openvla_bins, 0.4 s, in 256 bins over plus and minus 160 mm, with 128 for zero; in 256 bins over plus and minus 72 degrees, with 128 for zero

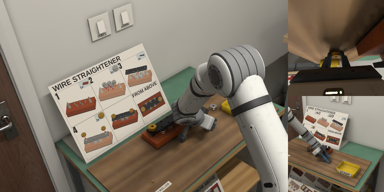R 246 103 1209, 53 24 81, -75 -32 58, 29. Camera 825, -10 -81 -57

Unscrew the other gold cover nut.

128 127 127 128 128 128 103
